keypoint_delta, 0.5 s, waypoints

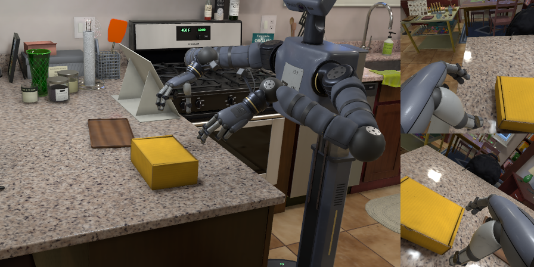R -58 545 1694, -9 97 -21, -91 -17 -39, 91, tips 15 -6 124, 24 99 125, 6 100 125, -10 40 66, -22 39 60. L 67 533 1411, -44 84 30, 66 9 74, 75, tips 15 -1 125, 24 -92 125, 6 -92 125, -10 -40 66, -21 -39 59. Base. Camera 735, 2 35 94, 100 -6 0

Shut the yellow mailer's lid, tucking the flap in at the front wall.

R498489515497499493505499498t500499500i500500500m500500500r500500500l500500500 L500500501497499496503500503t500500500i500500500m500500500r500500500l500500500 B500500500
